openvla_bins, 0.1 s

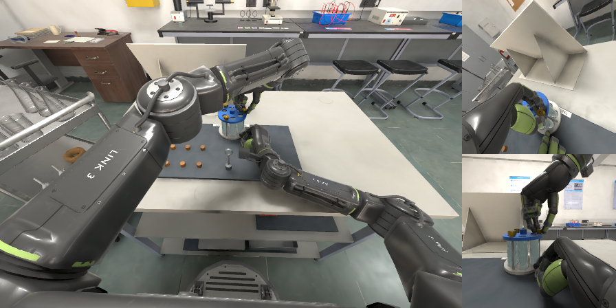R 41 -67 599, -52 -9 85, 35 -93 11, 0, tips 21 44 81, 17 50 125, 6 43 74, -10 41 66, -22 39 60. L 50 -158 567, -7 63 78, 79 51 -34, 9, tips 16 -35 124, 24 -58 125, 6 -60 125, -9 -40 63, -21 -39 57. Base. Head 2 48. Camera 1275, 0 -67 -74

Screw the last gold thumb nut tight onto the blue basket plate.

128 128 128 128 128 128 1 128 128 128 128 128 128 128 128 128 128 128 128 128 128 128 127 128 128 128 145 147 0 128 128 128 128 128 128 128 128 128 128 128 127 128 127 127 128 128 128 128 128
